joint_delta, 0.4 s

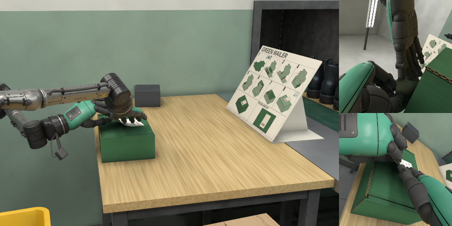R joints 76 43 -73 78 105 -54 -51, 593 -124 815, 5 11 -99, 30 94 12, 24, tips 50 106 75, 27 140 101, 5 150 105, -18 145 98, -40 124 84. L joints 42 1 -72 80 -72 -89 65, 562 -26 854, 75 55 -37, -53 17 -83, 0, tips 17 -42 123, 22 -55 126, 4 -50 125, -12 -46 120, -28 -49 109. Torso joints 200. Base. Camera 484 -1168 1211, 22 93 -29, 97 -23 0

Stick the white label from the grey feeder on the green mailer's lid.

R507502504491503488505501t494502498i500503496m500502498r500500500l500500500 L498502500505503500496500t498491497i498514494m500504498r500499500l500500500 B500500500
